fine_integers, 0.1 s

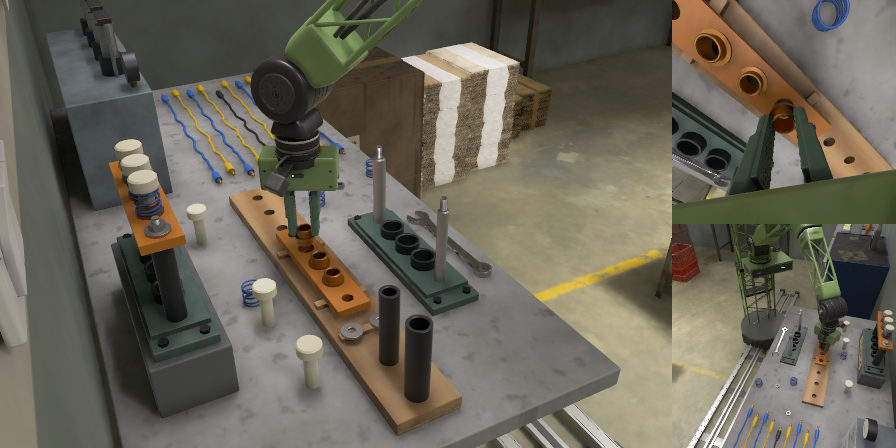R 1014 -67 68, 0 0 -100, 96 27 0, 23. Base. Camera 660 679 600, 32 -79 -53, -94 -35 -4
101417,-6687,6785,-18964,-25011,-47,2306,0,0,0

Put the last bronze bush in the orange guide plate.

101418,-6688,6470,-18966,-25009,-45,1335,-7,4,2
